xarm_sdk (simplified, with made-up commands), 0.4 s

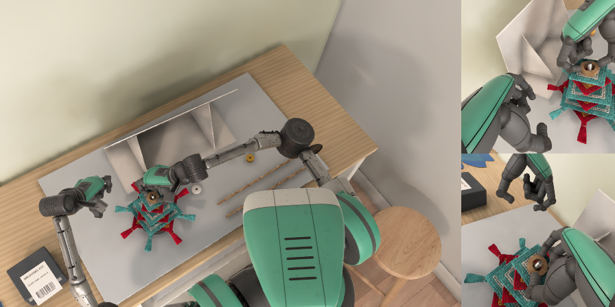R 471 168 969, -12 22 -97, 88 48 0, 17, tips 17 24 107, 17 68 108, 6 45 63, -10 43 56, -22 42 51. L 526 284 982, -19 -18 -97, -71 70 1, 27, tips 16 -18 107, 16 -76 108, 6 -43 74, -10 -40 66, -22 -39 60. Base. Camera -45 374 2261, 35 -33 -88, -57 -82 8
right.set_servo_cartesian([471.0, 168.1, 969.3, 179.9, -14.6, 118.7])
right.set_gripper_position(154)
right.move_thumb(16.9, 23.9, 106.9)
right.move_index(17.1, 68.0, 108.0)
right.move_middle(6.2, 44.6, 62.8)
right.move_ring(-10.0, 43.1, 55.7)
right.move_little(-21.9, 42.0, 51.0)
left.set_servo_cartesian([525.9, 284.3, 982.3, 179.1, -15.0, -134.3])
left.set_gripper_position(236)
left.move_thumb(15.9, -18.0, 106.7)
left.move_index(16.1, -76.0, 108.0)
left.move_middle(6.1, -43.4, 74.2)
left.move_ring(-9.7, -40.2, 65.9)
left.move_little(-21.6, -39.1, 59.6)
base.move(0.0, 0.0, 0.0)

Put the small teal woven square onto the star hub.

right.set_servo_cartesian([471.0, 168.3, 962.9, 180.0, -14.6, 123.8])
right.set_gripper_position(22)
right.move_thumb(16.8, 27.8, 104.9)
right.move_index(18.1, 62.1, 106.0)
right.move_middle(6.2, 44.4, 63.4)
right.move_ring(-10.1, 43.4, 55.4)
right.move_little(-21.6, 42.1, 51.2)
left.set_servo_cartesian([526.0, 284.3, 982.2, 179.1, -15.0, -134.3])
left.move_thumb(16.6, -17.4, 106.7)
left.move_index(16.0, -76.1, 108.0)
left.move_middle(6.2, -43.4, 74.3)
left.move_ring(-9.7, -39.5, 65.8)
left.move_little(-21.5, -39.1, 59.6)
base.move(-0.1, -0.1, 0.0)
